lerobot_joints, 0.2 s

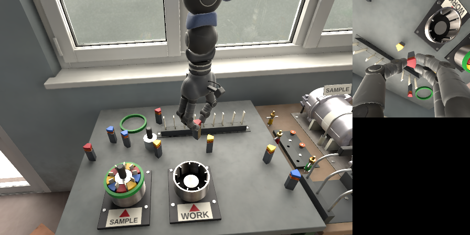R joints 99 37 -122 111 -62 -3 66, 688 -204 160, 1 0 -100, -9 100 0, 16, tips 0 -20 176, 15 18 177, -15 18 177. Torso joints 843. Base. Camera 281 110 593, 67 -39 -63, -53 -85 -4
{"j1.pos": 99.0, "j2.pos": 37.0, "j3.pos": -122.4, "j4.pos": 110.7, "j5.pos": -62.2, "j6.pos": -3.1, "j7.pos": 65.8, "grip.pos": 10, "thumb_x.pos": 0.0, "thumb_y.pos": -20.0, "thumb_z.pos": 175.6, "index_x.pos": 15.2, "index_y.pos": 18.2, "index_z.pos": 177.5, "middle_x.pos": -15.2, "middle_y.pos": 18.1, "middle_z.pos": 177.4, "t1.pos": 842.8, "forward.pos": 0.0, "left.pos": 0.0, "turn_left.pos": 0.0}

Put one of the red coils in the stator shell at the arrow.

{"j1.pos": 100.8, "j2.pos": 34.6, "j3.pos": -122.7, "j4.pos": 116.7, "j5.pos": -62.8, "j6.pos": -3.8, "j7.pos": 55.5, "grip.pos": 0, "thumb_x.pos": 0.0, "thumb_y.pos": -7.1, "thumb_z.pos": 170.2, "index_x.pos": 15.2, "index_y.pos": 7.9, "index_z.pos": 173.9, "middle_x.pos": -15.2, "middle_y.pos": 8.4, "middle_z.pos": 173.6, "t1.pos": 843.6, "forward.pos": 0.0, "left.pos": 0.0, "turn_left.pos": 0.0}
